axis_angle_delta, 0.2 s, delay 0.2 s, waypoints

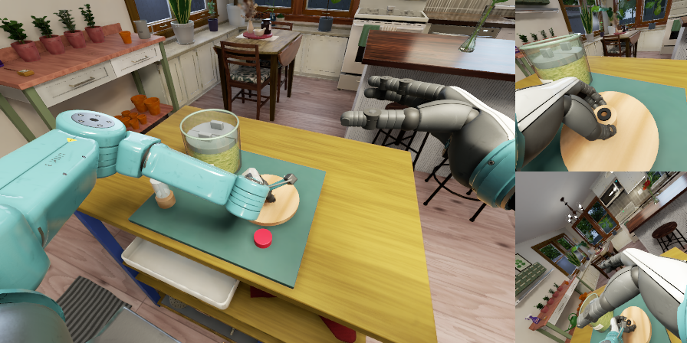R 401 26 406, 14 99 -7, 99 -15 -3, 96, tips 15 -12 123, 21 106 124, 4 106 125. L 511 196 55, 46 -27 -85, -58 -82 -5, 39, tips 15 -17 124, 21 -72 125, 4 -71 125. Camera 105 35 530, 67 31 -67, 42 -91 0

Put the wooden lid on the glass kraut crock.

right position: 0.0 0.0 0.1
left position: 0.2 0.5 5.3; rotation: 0.02 0.40 -0.91 0.6; gripper: 2.4; thumb: 0.1 -1.4 -0.2; index: -0.1 0.8 -0.2; middle: 0.0 0.5 -0.1
